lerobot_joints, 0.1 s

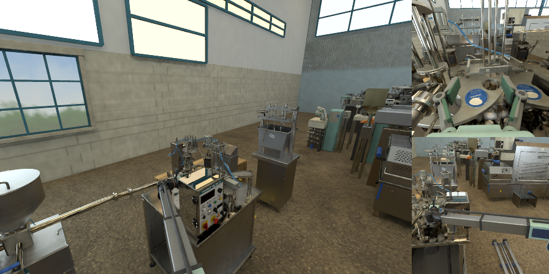R joints 25 84 259 259 -90 -71 -85, 910 -635 1102, -10 -99 -3, -99 10 0, 82. Torso joints 715. Base. Camera 21 104 1752, 68 -68 -28, -71 -71 0
{"j1.pos": 24.8, "j2.pos": 84.3, "j3.pos": 259.1, "j4.pos": 259.1, "j5.pos": -90.4, "j6.pos": -70.9, "j7.pos": -84.5, "grip.pos": 86, "t1.pos": 715.0, "forward.pos": 0.0, "left.pos": 0.0, "turn_left.pos": 0.0}

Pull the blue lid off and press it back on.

{"j1.pos": 23.8, "j2.pos": 85.4, "j3.pos": 254.7, "j4.pos": 254.7, "j5.pos": -90.1, "j6.pos": -72.0, "j7.pos": -85.7, "grip.pos": 86, "t1.pos": 714.9, "forward.pos": 0.0, "left.pos": -0.2, "turn_left.pos": 0.0}
